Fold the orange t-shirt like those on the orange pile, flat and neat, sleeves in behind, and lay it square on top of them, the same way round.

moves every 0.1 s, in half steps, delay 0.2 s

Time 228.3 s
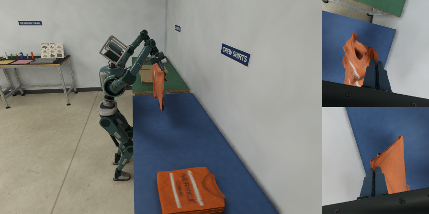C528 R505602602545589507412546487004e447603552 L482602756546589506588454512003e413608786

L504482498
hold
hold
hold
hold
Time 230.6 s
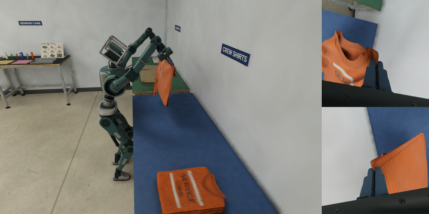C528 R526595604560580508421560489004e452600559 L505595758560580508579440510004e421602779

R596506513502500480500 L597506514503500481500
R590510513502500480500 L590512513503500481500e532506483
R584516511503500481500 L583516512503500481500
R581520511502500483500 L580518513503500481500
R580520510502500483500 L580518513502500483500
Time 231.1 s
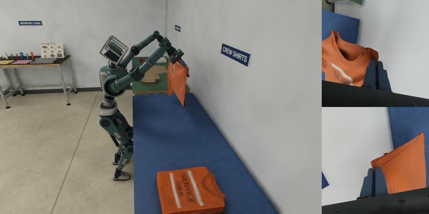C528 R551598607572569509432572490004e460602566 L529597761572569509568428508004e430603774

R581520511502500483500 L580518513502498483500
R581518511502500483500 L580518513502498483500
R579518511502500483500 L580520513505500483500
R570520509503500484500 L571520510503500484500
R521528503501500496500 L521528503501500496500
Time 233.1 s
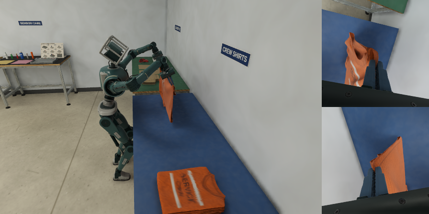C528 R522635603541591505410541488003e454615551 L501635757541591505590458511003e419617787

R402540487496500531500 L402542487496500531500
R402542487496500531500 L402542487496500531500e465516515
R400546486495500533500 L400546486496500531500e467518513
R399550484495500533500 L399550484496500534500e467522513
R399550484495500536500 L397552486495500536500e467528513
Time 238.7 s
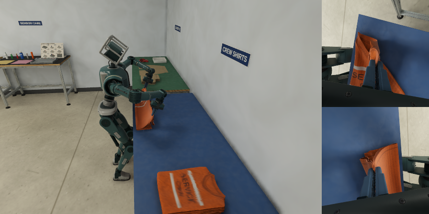C528 R485704598463593493409462483003e457636547 L456705751463593494591537517003e414635794

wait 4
R481476497 L480476498
R461450495 L459454495
R452436494e466478478 L449442494
R453438493 L450442493e451496510
R456440493 L453444493
R454438494 L451444491499498501500
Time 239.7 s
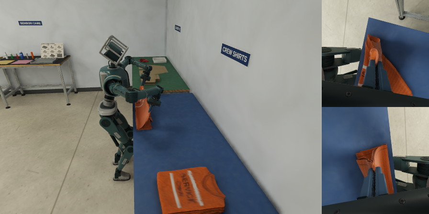C528 R477694597464593493409463483003e452633543 L448695750464593494592536517003e406635795

R454434494499498501500 L450442493
R457430494 L450438493499498504500
R460430494499498504500 L450436493
R461434495 L453442493
R474458496 L470464497500500503500
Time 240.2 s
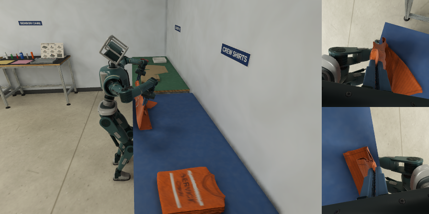C528 R465677595464593492409463482003e443631538 L434679748463593492591537518003e395636797

R496490499 L494490500
R526522504 L524520503
R550542507500498500500 L548544506500498500500
R560552508501498499500 L559554510501498499500
R558554507 L559554510501500496500
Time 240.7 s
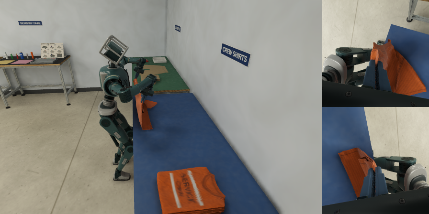C528 R463671595462592492410461482003e442629538 L431675748462592492591539518003e393637797

R558552507500500497500e534500522 L557552508e542484495
R557552508e535500524 L559550510
R557550508e537500528 L560548511
R557550508e537508528 L557550508
R558548507e539510532 L557550508501500499500
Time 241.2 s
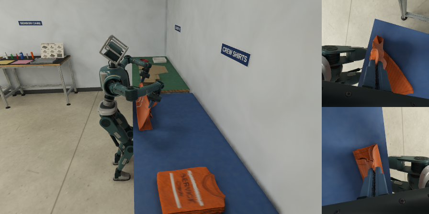C528 R480686597463592492409462482003e452630543 L448690750463593492591538518003e404633796

R553546507 L554546508
R533528505 L534528507
R511510502 L511510502
L500500500
hold
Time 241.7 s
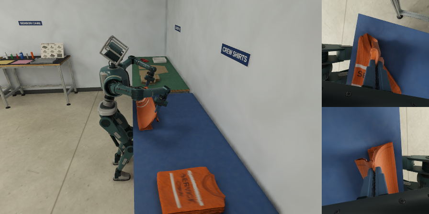C528 R492697599463592492409462482003e461632551 L460700752463593493591538518003e416633793

hold
hold
hold
L500500500
hold
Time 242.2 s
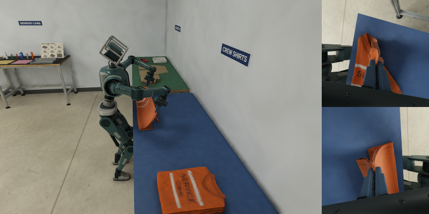C528 R492697599463593492409462482003e461632551 L460700752464593493591537518003e416633793

hold
hold
hold
hold
hold
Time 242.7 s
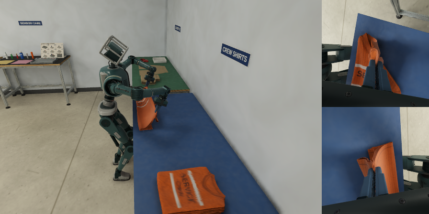C528 R492697599463593492409462482003e461632551 L460700752464593493591537518003e416633793

hold
hold
hold
hold
hold
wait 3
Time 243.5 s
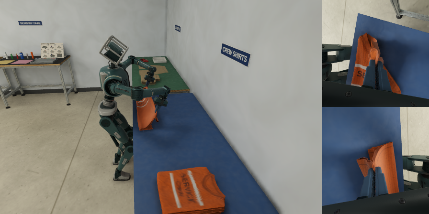C528 R492697599463593492409462482003e461632551 L460700752464593493591537518003e416633793

hold
R520526502501500499500 L526522504
R540554503500502497500 L551544508501502499500
R548568506 L563554511
R550566507500502497500 L561552509501502496500
R556558507501500496500 L561550509e552510474
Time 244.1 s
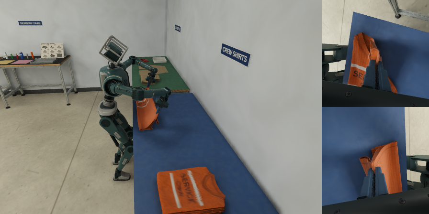C528 R496702599464593493409463482003e463635553 L465705752464593493591537518003e421634791

R563552508501500493500 L566548511501500496500
R567550509501500493500 L570548512503500494500
R567548509 L569546510501500493500
R567546509500500494500 L569546510501500493500
R567548509501500493500 L567548512503500494500
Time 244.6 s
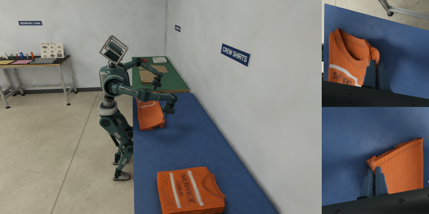C528 R511718602466594494408466483003e472642564 L483718755466594494592534517003e436638783

R567552509501500493500 L570550512503502494500
R570554509500500494500 L571550510
R550538507 L551538508501500496500
R521516503 L523518504
R504502498
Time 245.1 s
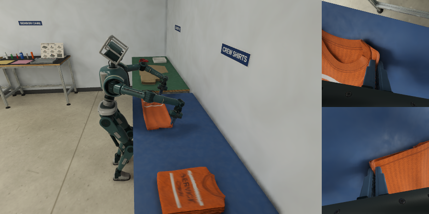C528 R529731604470595495406470483003e480653582 L501731757470595494594530516003e450648771

hold
hold
hold
hold
hold
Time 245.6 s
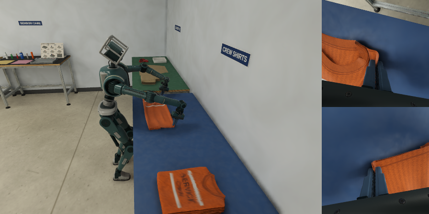C528 R532733604471595494406470483003e481655587 L504734757472596495594529517003e451650768

R503500500500498500514 L501500501500500500514
L504500501
R504500501
R504498501500500500508 L504498498500500500508
R504498501 L504498501
R504496501501500499500 L507496501
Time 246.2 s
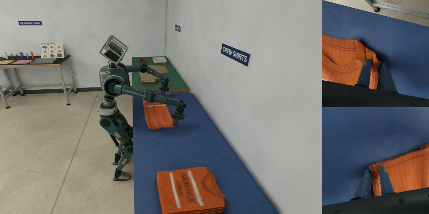C528 R533733604471595494406470483017e481655587 L505733758472596495594529517017e452650768

R513478504503500494500 L514478502501500496500
R521456503502502489509 L520456502502500489509
R517450502504502487500 L517448502504500487500
R507454501502500489510 L507454501502500489510
R504458501502500489500 L504458501502500489500
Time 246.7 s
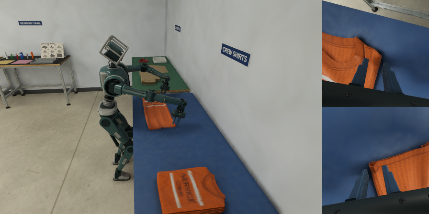C528 R536728605475597495405474483034e481652586 L508729758475597495595525517034e452647769

R503460500502500489500 L504462501502500489500
R503474500 L503476500e489478509
Le497488500
Re500496503 L500500500
hold
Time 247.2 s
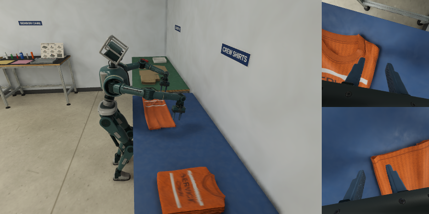C528 R537718605485599497403484483044e479644577 L509718758485599497597515517044e447640774

hold
R497502500
hold
R496496510503492500505 L496496486498494496505
R489490533507480498500 L487488461500480492500
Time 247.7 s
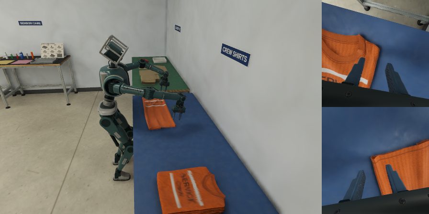C528 R537718605484599497403484482044e479644578 L509718758485599497597516517044e448639773

R484484550511472497500 L481482443499470489500
R483482555512468495500 L480482439498466487500
R485482553512468495500 L481484440495466488500
R485482553511468497500 L481484440497466489500
R483482555513468498503 L480482439498466487503
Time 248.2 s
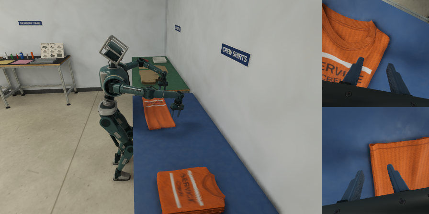C528 R534715614487599501408488464049e479642577 L506715748493600495593508535049e443635777

R483482555514468496500 L480482439498466487500
R483482555512468495500 L480482439497466489503
R483484555511468497500 L481482440497466489500
R482484556513468498504 L480482442497466489500
R480484555513468498500 L480482442498466487500
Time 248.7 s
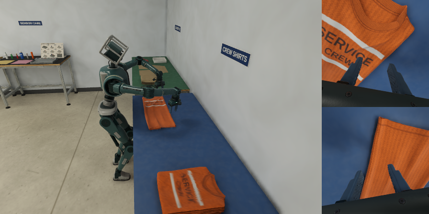C528 R530711627489599508420496440052e479641577 L501711733506600492580500560054e440631780

R480488555510470498500 L477488439498466490500
R479498554504470504500 L475498438497468492500e520488480
R479506554502468507500 L474506436495468493505e526488475
R477508552500468508500e514504550 L471510436495468493500
R477508552500468508500e514502553 L471508436495468493500
